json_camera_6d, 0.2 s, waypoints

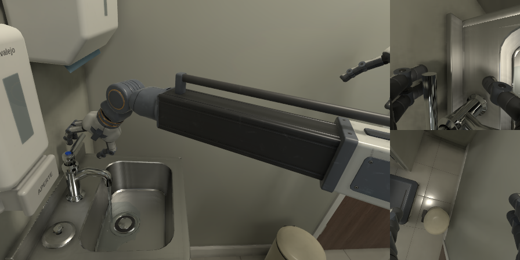R 511 -121 629, -55 71 44, -36 -68 64, 126, tips 0 -75 146, 12 74 147, -12 74 147. L -306 47 601, -65 50 57, 74 57 35, 67, tips 0 43 145, 12 -41 147, -12 -41 147. Camera 1363, 14 -87 -48
{"right": {"position": [0.511, -0.121, 0.629], "rotation": [-0.753, -0.194, -0.629, -0.362, -0.676, 0.642], "gripper": 0.126, "thumb": [0.000, -0.075, 0.146], "index": [0.012, 0.074, 0.147], "middle": [-0.012, 0.074, 0.147]}, "left": {"position": [-0.306, 0.047, 0.601], "rotation": [0.150, -0.657, 0.739, 0.744, 0.567, 0.353], "gripper": 0.067, "thumb": [0.000, 0.043, 0.145], "index": [0.012, -0.041, 0.147], "middle": [-0.012, -0.041, 0.147]}}

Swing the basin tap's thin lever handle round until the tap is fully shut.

{"right": {"position": [0.511, -0.121, 0.629], "rotation": [-0.752, -0.194, -0.629, -0.362, -0.677, 0.641], "gripper": 0.126, "thumb": [0.000, -0.075, 0.146], "index": [0.012, 0.074, 0.147], "middle": [-0.012, 0.074, 0.147]}, "left": {"position": [-0.307, 0.049, 0.602], "rotation": [0.150, -0.659, 0.737, 0.740, 0.570, 0.358], "gripper": 0.074, "thumb": [0.000, 0.046, 0.145], "index": [0.012, -0.045, 0.146], "middle": [-0.012, -0.045, 0.146]}}
